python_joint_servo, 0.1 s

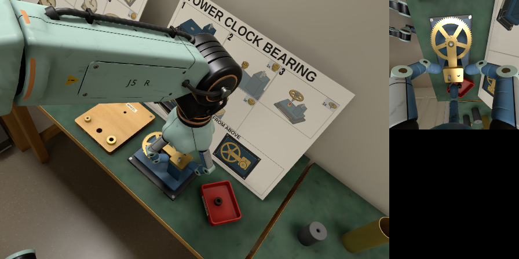R joints -5 26 75 -1 67 14, 553 43 87, 0 0 -100, 99 -16 0, 47, tips 0 -34 133, 27 15 132, -26 15 132. Torso joints 167. Base. Camera 361 -188 612, 39 44 -81, 88 -43 19
arm.servo_j([-0.081, 0.461, 1.313, -0.019, 1.172, 0.246])
arm.gripper.move(0.047)
arm.move_thumb(0.000, -0.034, 0.133)
arm.move_index(0.027, 0.015, 0.132)
arm.move_middle(-0.026, 0.015, 0.132)
torso.move(0.167)
base.move(0.000, 0.000, 0.000)

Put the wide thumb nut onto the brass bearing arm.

arm.servo_j([-0.099, 0.453, 1.302, -0.023, 1.191, 0.228])
arm.gripper.move(0.048)
arm.move_thumb(0.000, -0.033, 0.133)
arm.move_index(0.028, 0.015, 0.133)
arm.move_middle(-0.028, 0.016, 0.133)
